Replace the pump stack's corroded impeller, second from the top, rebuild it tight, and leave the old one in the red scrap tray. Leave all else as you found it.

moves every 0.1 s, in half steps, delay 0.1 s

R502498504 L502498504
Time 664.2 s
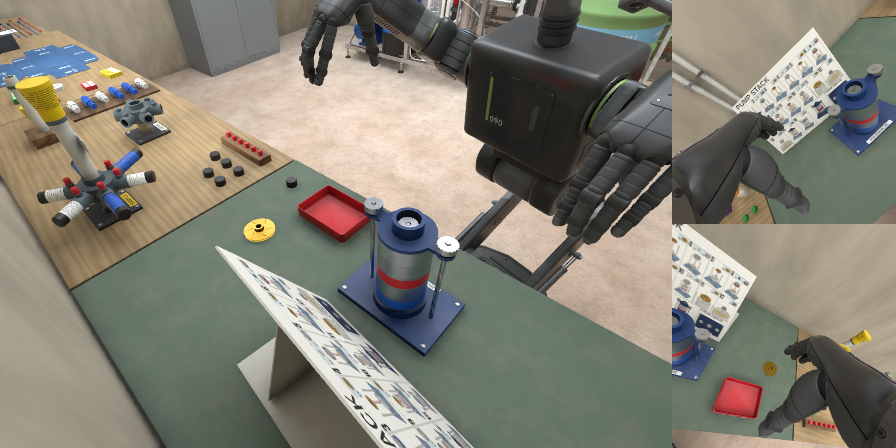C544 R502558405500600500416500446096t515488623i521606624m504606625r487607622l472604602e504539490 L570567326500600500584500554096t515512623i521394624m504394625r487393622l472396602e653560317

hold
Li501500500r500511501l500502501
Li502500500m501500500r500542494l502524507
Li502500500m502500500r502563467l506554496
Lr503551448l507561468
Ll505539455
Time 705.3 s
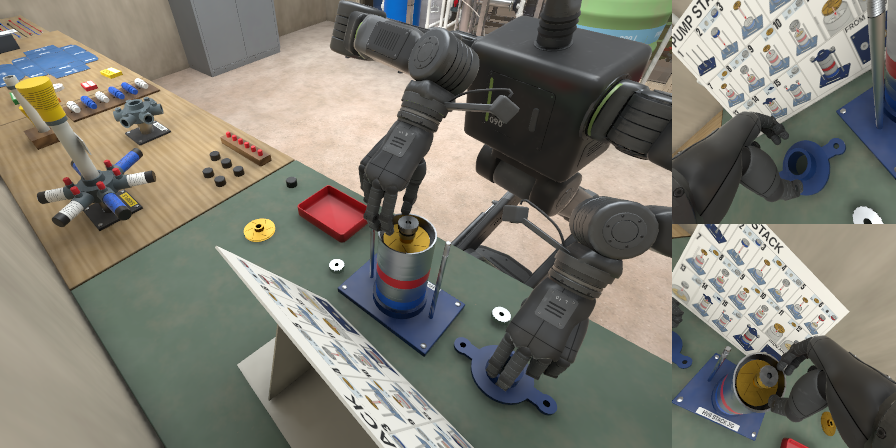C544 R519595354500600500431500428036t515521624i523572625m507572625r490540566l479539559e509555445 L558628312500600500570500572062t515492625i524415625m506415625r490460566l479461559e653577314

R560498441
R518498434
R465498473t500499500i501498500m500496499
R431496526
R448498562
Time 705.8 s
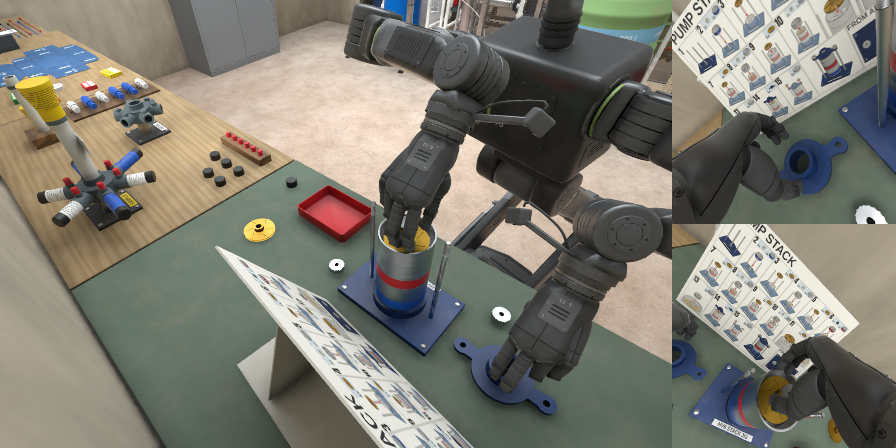C544 R523595344500600500431500428036t516521624i524572625m507572625r490540566l479539559e515554437 L559628311499600500569500572062t515492625i524415625m506415625r490460566l479461559e654577314

R485498573t495502500
R534498536t496506500
R571496478t499502500
R559498439
R518498434t501500500
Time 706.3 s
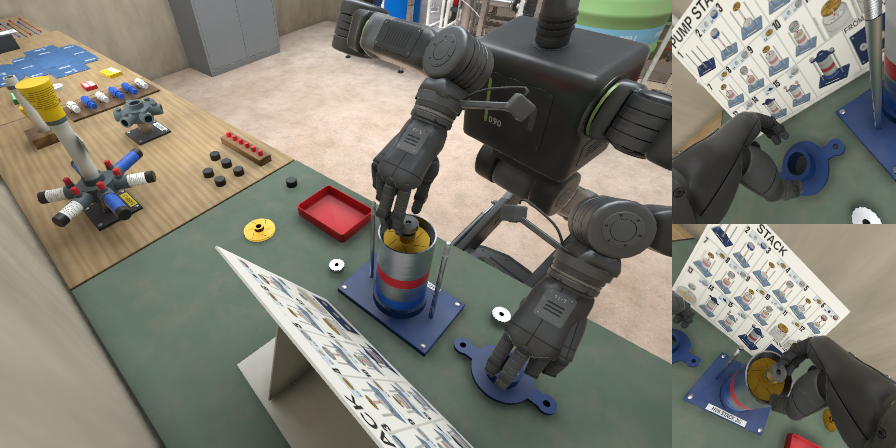C544 R525595350500600500430500428038t514522625i524576626m506574626r490540566l479539559e510553444 L558628312500600500570500572062t515492625i524415625m506415625r490460566l479461559e654577314

R465498473
R433496525
R448498562
R485498573t494502499
R532498537t494506499
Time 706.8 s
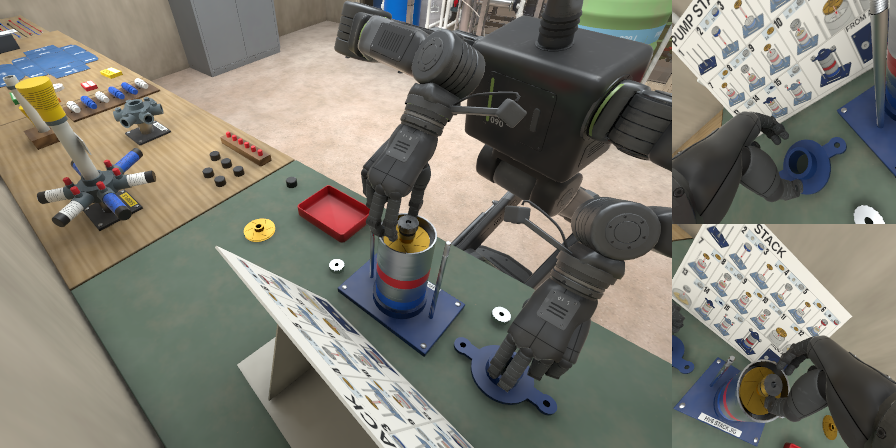C544 R518595351500600500431500428038t517519625i524572626m506572625r490540566l479539559e510555442 L558628311500600500569500572062t515492625i524415625m506415625r490460566l479461559e654577314

R572496479t499502500
R561498438
R519498436t501500500
R465498473
R431496526
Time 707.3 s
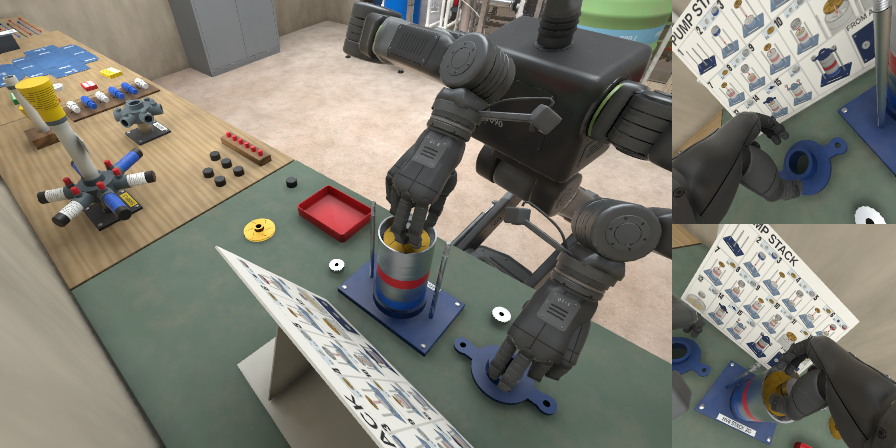C544 R526595344500600500431500428035t515522624i524572626m506572625r490540566l479539559e515554437 L559628311499600500569500572062t515492625i524415625m506415625r490460566l479461559e654577314

R447498561
R484498571
R532498537t495506499
R572498479t499501500
R560498441
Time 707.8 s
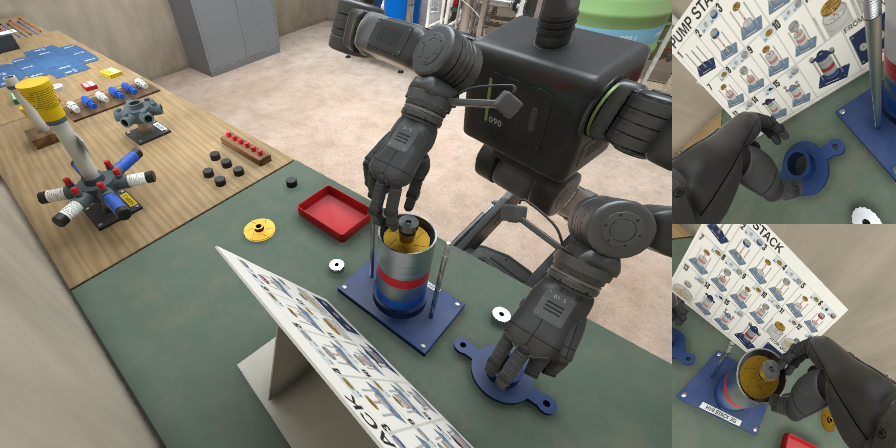C544 R522595354500600500430500428036t514522624i524574626m506572625r490540566l479539559e508554446 L558628312500600500570500572062t515492625i524415625m506415625r490460566l479461559e653577314

R519498436
R465496473
R432496524
R447498561
R484498571
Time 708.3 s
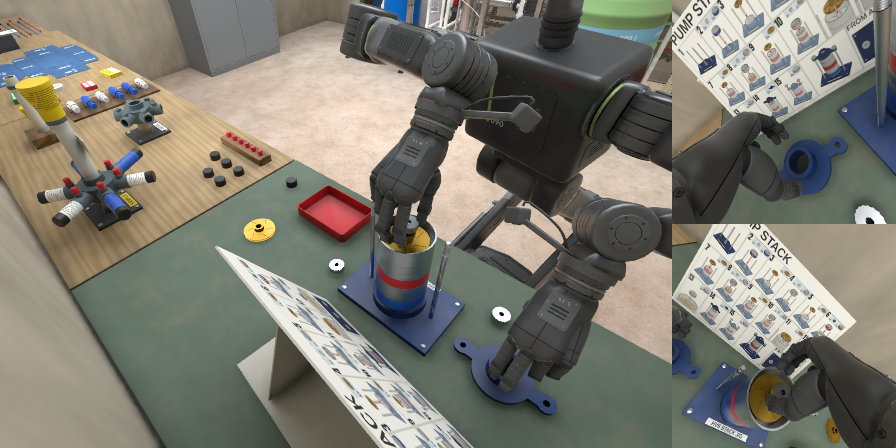C544 R521594347500600500431500428041t520516625i524572626m506572625r490540566l479539559e513554439 L558628311500600500569500572062t515492625i524415625m506415625r490460566l479461559e654577314

R532498537t496506499
R572498479t499502500
R560498441
R519498436
R463498474
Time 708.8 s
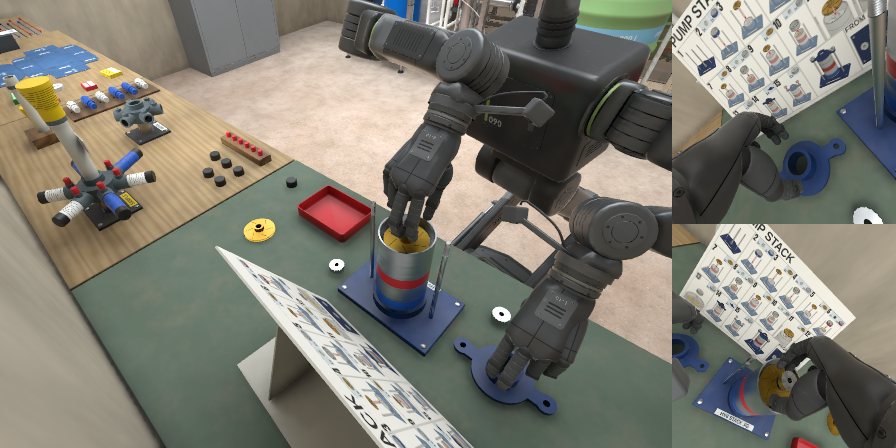C544 R528595346500600500431500428037t514522625i524573626m506574626r490540566l479539559e513553440 L558628311500600500569500572062t515492625i524415625m506415625r490460566l479461559e654577314

R430496524
R445498561
R486498571t497504499
R529500544t499505499
R548496502
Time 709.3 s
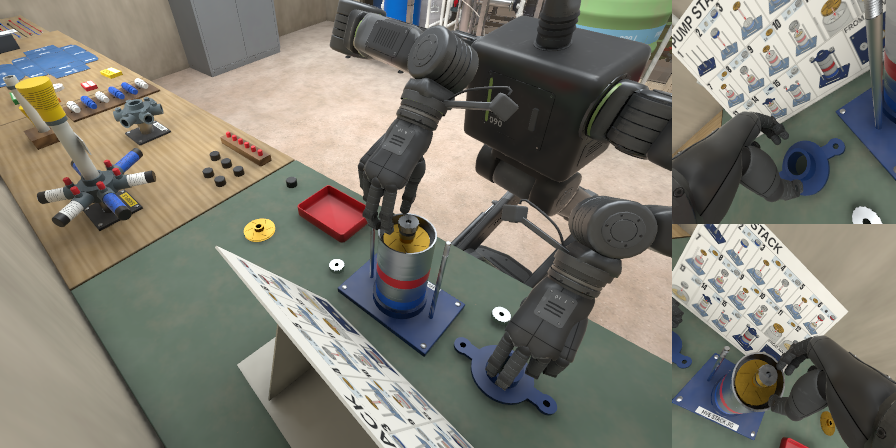C544 R519595354500600500431500428036t515521625i524572626m506572625r490540566l479539559e509554445 L558628312500600500570500572062t515492625i524415625m506415625r490460566l479461559e653577313

R535496475
R511496469
R492496481i499494499
R491496493
Ri499500500
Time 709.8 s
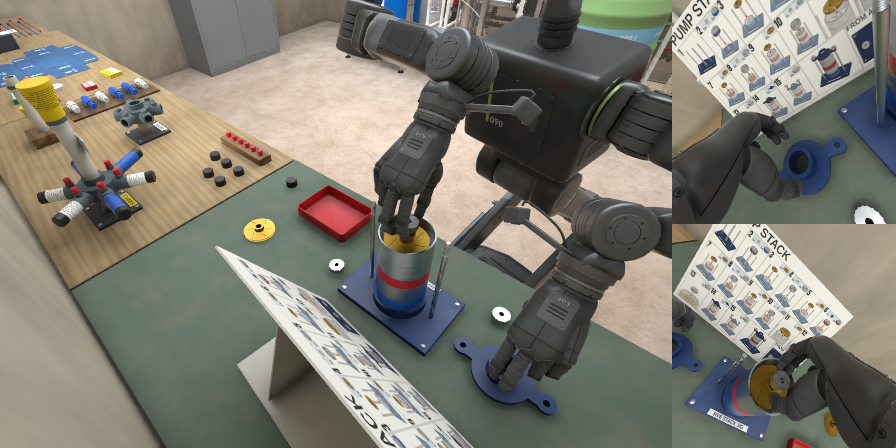C544 R523594349500600500431500428035t515522624i524572625m506572625r490540566l479539559e512553442 L558628311500600500569500572062t515492625i524415625m506415625r490460566l479461559e654577314

Ri500501500
R501498502t500499500
Rt500502500i500497500m500497500 Lt500503500i500497500m500497500
Rt500504500i500495500m500495500 Lt500508500i500491500m500491500
Rm500495500 Lt500514500i500486500m500486500
Rt500504500i500495500m500495500 Lt500516499i500487500m500483500
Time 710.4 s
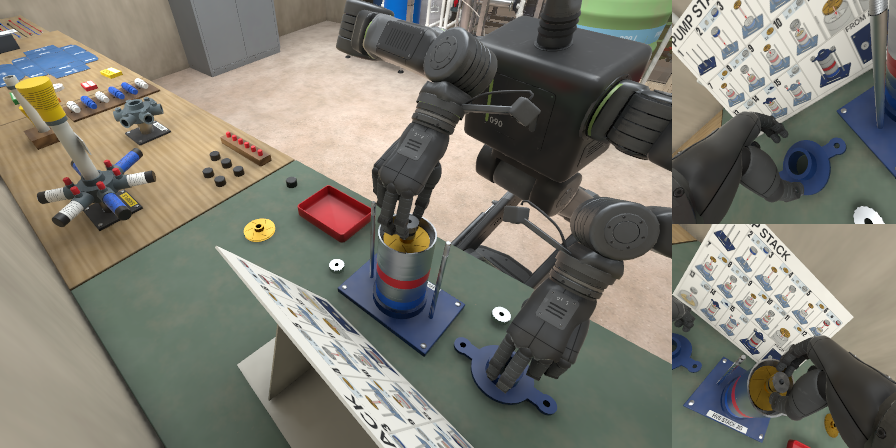C544 R523594349500600500431500428029t515524624i523569625m506568625r490540566l479539559e512553441 L558628311500600500569500572073t515497625i524409625m506409626r490460566l479461559e654577314

Rt500504500i500495500m500495500 Lt500512498i500491500m500487500
Ri500495500m500495500 Li500493499
Ri500499499m500498499
Rt501512497i499495498m500495497r500500498l500500499
Rt502520494i499492497m499491496r500500497l500500497
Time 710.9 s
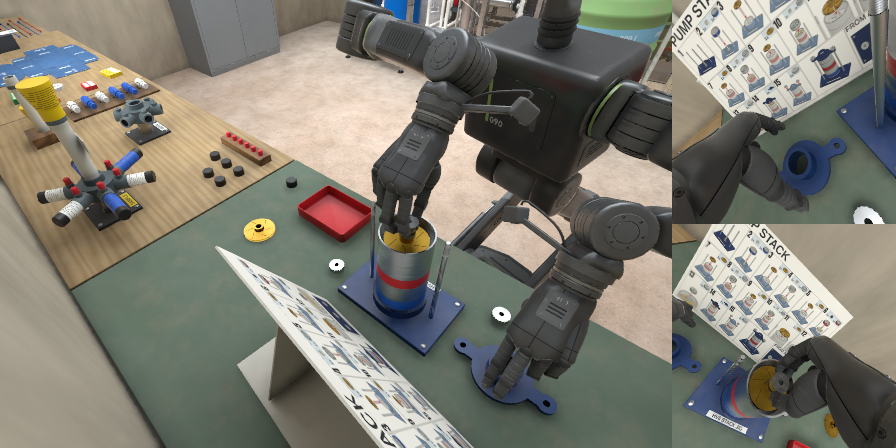C544 R523594349500600500431500428024t515526625i524565625m506565626r490540566l479539559e512553441 L558628311500600500569500572096t515512623i524395625m506394626r490460566l479461559e654577314

Rt502523492i499490497m499490496l501500497
R501496502t502522493i499489497m499489496r500500497
R501484502i498489497r500500497l501501498
R500470504l500500498
R493452509r500500497l500500498
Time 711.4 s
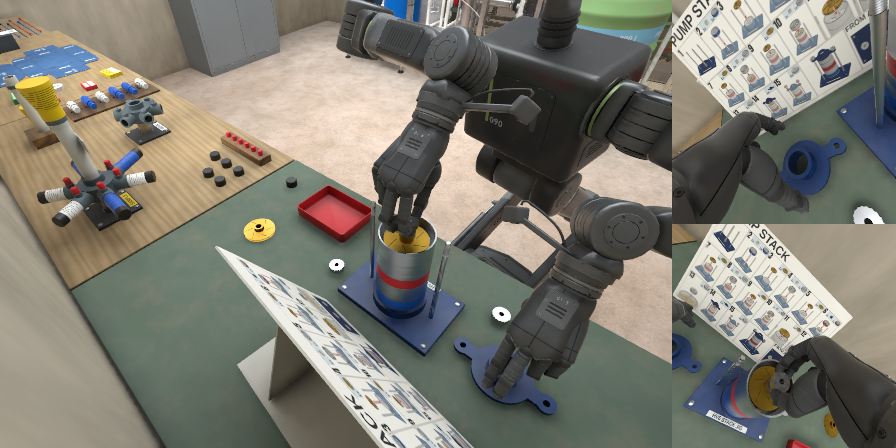C544 R523593349500600500431500428021t516528624i524564625m506564625r490540561l479540555e512553441 L558628311500600500569500572096t515512623i524395625m506394626r490460566l479461559e654577314

R485444515t501521493l500500498 L500496504
R464454528r500501497l500501498 L494488511
R441474541 L482476520
R421492554 L466456538
R408500561r499501498l500501498 L451438555
